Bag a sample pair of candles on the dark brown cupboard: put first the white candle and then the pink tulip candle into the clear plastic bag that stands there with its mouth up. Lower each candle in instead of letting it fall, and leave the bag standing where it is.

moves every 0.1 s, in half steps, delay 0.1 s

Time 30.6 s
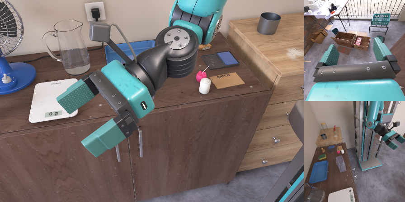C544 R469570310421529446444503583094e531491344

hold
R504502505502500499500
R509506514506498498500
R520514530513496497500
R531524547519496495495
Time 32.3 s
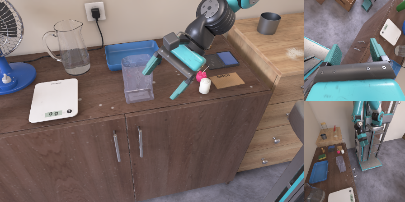C544 R504596364440575473426461555077e555488365

R559542591526494484500
R561542590518494480495
R559542591512494477500
R559542591509496477500
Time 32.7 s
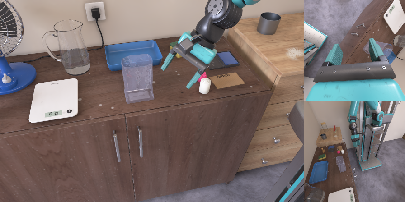C544 R516604383450585483419462545072e560490371

R561540590509496477500
R562540591509496477496
R561540590509494477500
R561540590509494477500
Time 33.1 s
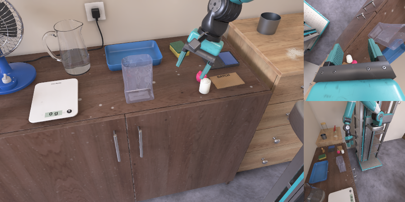C544 R529613402465593487412473540068e564496378

R559540588509496480500
R559542588509496480495
R559546588509496480500
R556550584509496480500
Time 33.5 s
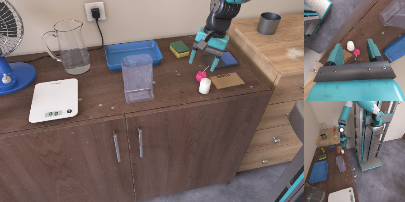C544 R542621420480598492408484535063e567505386

R550556573511496478500
R536556553511496478500
R521548532508496481500
R510534515507496486500
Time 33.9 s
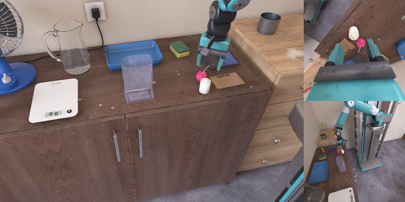C544 R551633434495600498405496532063e566517393

R503518503505498493500
hold
hold
hold
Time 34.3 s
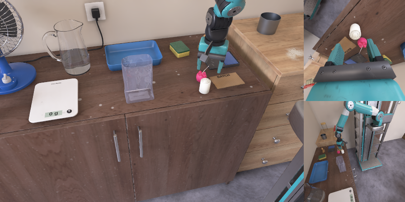C544 R552636435500600500405500531063e564521394

R500500500
R498506501
R498514501
R497528500
R497538500
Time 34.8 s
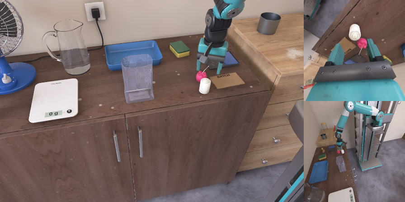C544 R552638435500600500405500531063e564522394

R497544500
R497542500
R497540500
R499538498
